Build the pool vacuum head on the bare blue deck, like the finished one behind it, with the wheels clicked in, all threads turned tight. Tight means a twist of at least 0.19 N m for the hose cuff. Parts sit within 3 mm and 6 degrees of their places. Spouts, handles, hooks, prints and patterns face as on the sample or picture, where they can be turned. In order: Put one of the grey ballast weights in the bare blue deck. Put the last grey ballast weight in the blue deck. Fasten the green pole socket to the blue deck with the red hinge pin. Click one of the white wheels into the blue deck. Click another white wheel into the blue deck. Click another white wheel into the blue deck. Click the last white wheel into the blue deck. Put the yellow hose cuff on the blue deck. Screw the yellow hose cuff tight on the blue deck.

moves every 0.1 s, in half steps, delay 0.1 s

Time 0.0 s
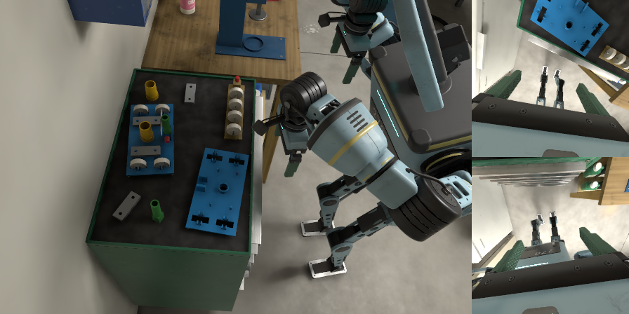C557 R588680444500600500485500599110e581647518 L544691376500600501486499599110e599651322

hold
B502502499
B508506497
B516512493
B524517489
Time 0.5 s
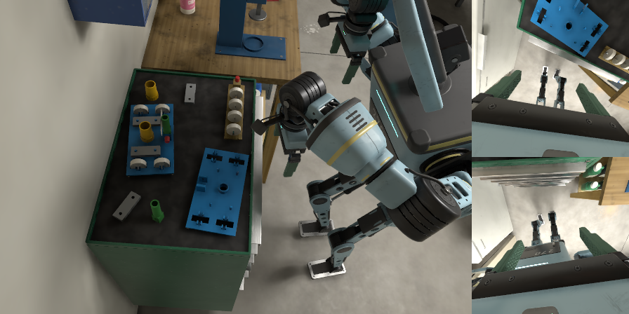C557 R587680444500600500485500599110e581647517 L544691376499600500486499599110e597651321

B531523486
B536527484
B541531482
B545533480
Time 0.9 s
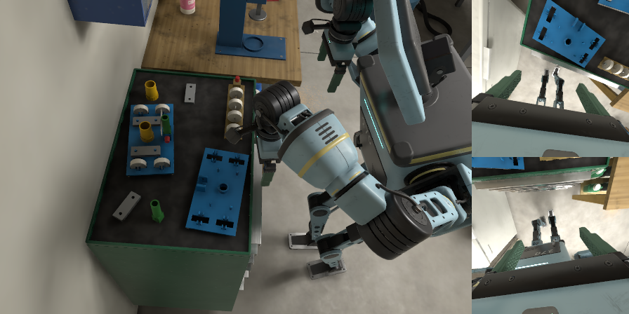C557 R575680434500600500490500599110e573647509 L528691368500600501491499600110e582651313

B548535479
B548535479
B548535479
B546533479
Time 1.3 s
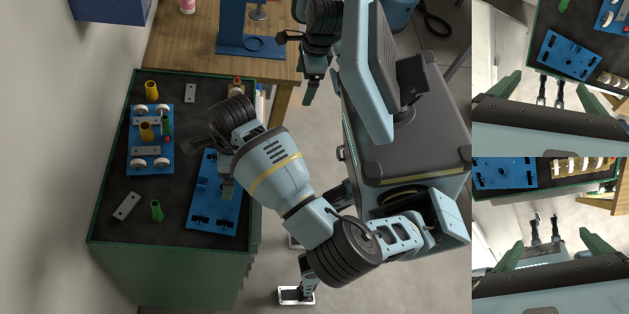C557 R557680421500600500496500600110e561647497 L506691359500600501497499600110e558651301

B542531481
B537528483
B532524486
B526519489
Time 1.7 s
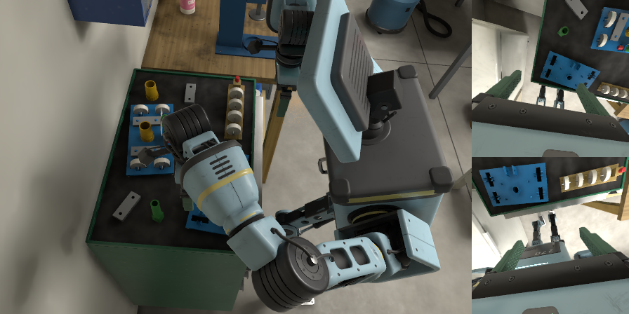C557 R543680413500600500501500600110e549647487 L489692352500600501502499600110e534651291

B519513492
B511508495
hold
hold
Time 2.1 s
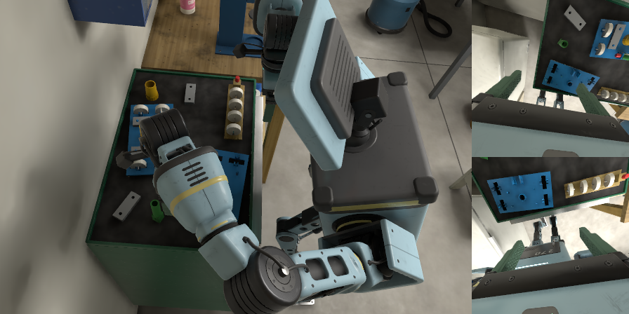C557 R534680408501600500504500600110e543647482 L479692349500600501505499600110e523651287

hold
hold
hold
hold
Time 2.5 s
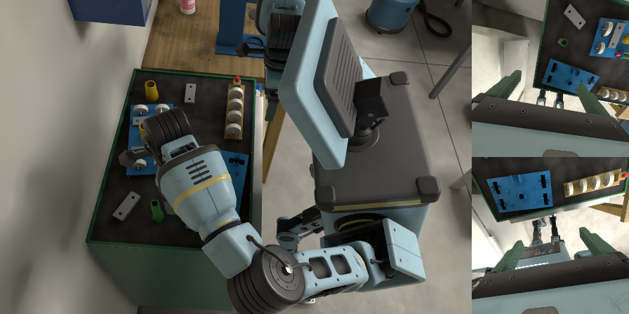C557 R536680409500600500503500600110e543647482 L480691350500600501505499600110e523651287

hold
hold
R500518506 L497514518500490500460
R500538510 L491530536500480500460
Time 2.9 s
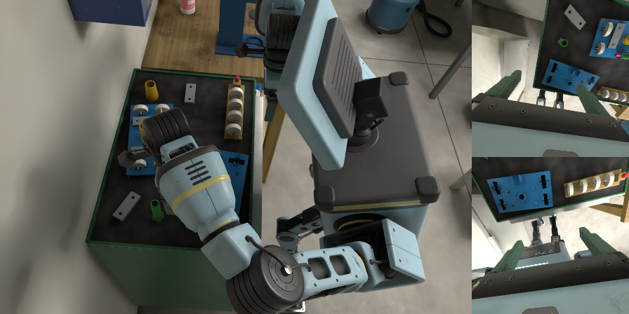C557 R535680408500600500504500600110e543647482 L480691350500600501504499600110e523651287

R499560518 L486546555500472500460
R501574524e499534532 L482552563500466500469
R501582524e501536536 L476558561500464500500
R501578522 L472560555500462500500
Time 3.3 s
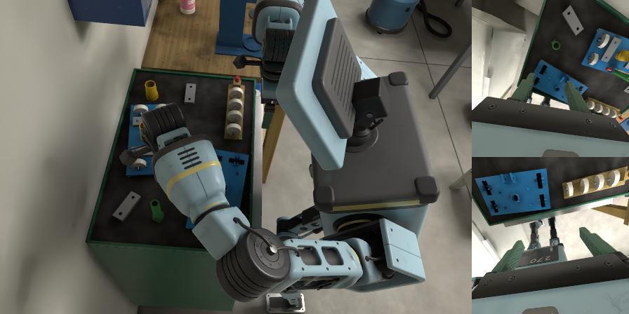C557 R536694413500600500504500600110e542653487 L477702362500600501482500598058e519653295

R501564516 L468562549500462502500e478520555
R500546512 L462568544500462502500e480524553
R500522506 L455566536500464500500
L451568528500464500500
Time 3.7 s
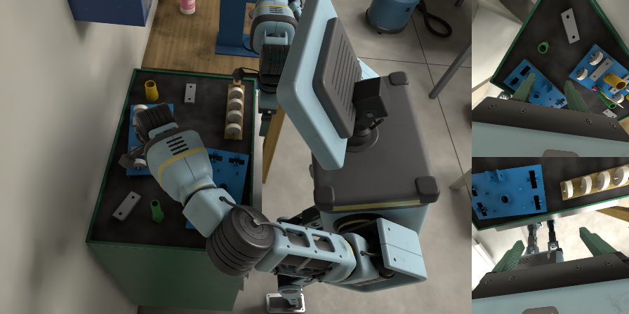C557 R536707416500600500504500600110e541659492 L469715372500600500455500589058e515658307

L447566518500464502500
L444568510500462502500
R502500500 L442566504500462500500
L440564498500464500500
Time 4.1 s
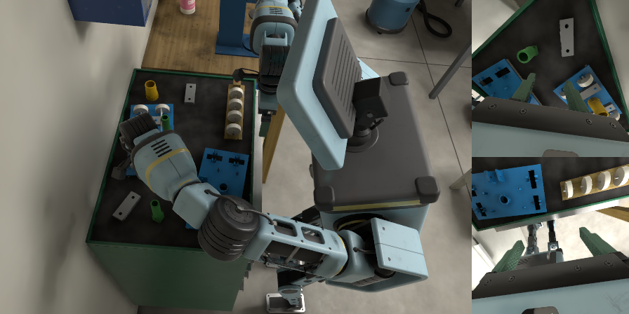C557 R536707416500600500504500600110e541660492 L458730375500600500432500573058e510668317

L440562490500464502500e488552543
L441560486500464502500e494554542
L453552486500470502500
L468542489500478500500
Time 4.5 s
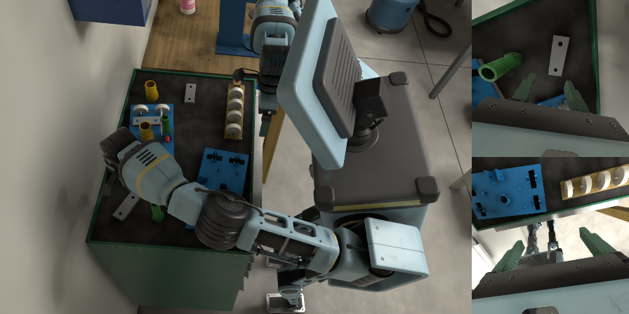C557 R536707416500600500504500600110e541660492 L445743373500600500415500553058e507680326

L482522495500488500500
hold
R500500500
hold
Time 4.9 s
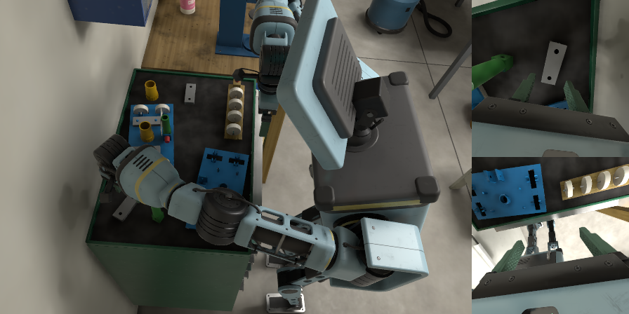C557 R536707416500600500504500600110e541660492 L442747372500600500411500546058e507687331

L500504498
L498520496
L498538494500502500500
L498544496
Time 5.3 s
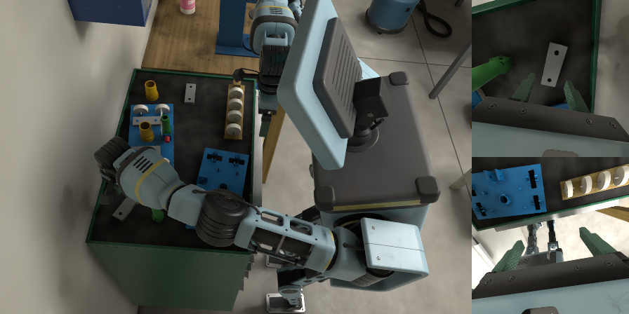C557 R536707416500600500504500600110e541660492 L442750372500600500411500546058e507687330

L498538498
L500522500
hold
hold
